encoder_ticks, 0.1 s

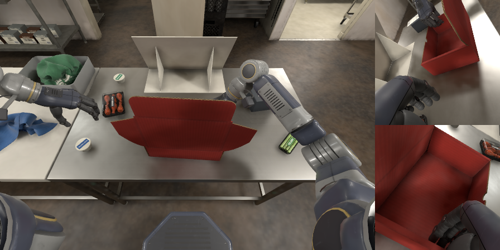R joints 33 59 -65 75 78 -93 -46, 480 -124 66, -19 -18 -96, 9 98 -20, 11, tips 14 31 125, 21 58 125, 4 56 125, -12 55 122, -28 53 110. L joints 76 67 -65 84 99 -95 -64, 438 359 154, 0 -1 -100, -35 94 -1, 75, tips 15 -2 124, 21 -92 125, 4 -92 125, -13 -92 121, -27 -90 109. Torso joints 514. Base. Head 0 55. Camera 106 1 604, 57 0 -82, 0 -100 0
2425,2714,1308,2907,2936,988,1521,11,14,31,125,21,58,125,4,56,125,-12,55,122,-28,53,110,2909,2815,1306,2998,3169,965,1322,75,15,-2,124,21,-92,125,4,-92,125,-13,-92,121,-27,-90,109,514,0,0,2048,2049,2675

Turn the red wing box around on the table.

2485,2678,1286,3000,2902,1007,1633,0,16,44,121,21,51,124,4,57,125,-12,52,121,-28,53,110,2909,2814,1305,2998,3168,966,1322,75,15,-2,125,21,-91,125,4,-91,125,-13,-92,122,-28,-93,108,514,0,0,2048,2049,2674
